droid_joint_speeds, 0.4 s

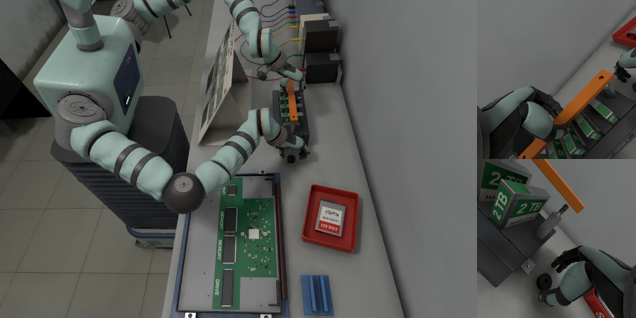R joints 74 48 -67 93 65 -79 89, 615 -134 9, 0 1 -100, 100 2 0, 44, tips 13 11 105, 21 67 106, 5 68 105. L joints 118 39 -106 86 93 -64 100, 617 34 118, -2 -1 -100, -100 1 2, 17, tips 13 -24 104, 19 -54 105, 5 -53 105. Torso joints 193. Base. Camera 532 -664 743, -10 58 -81, 99 4 -9

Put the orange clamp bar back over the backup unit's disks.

[0.00, 0.00, 0.00, 0.00, 0.00, 0.00, 0.00, 0.45, 0.000, 0.000, 0.000, 0.000, 0.000, 0.000, 0.000, 0.000, 0.000, -0.04, -0.02, -0.01, 0.00, -0.06, 0.03, 0.03, 0.97, 0.000, 0.000, 0.000, 0.000, 0.000, 0.000, 0.000, 0.000, 0.000, 0.000, 0.000, 0.000, 0.000]
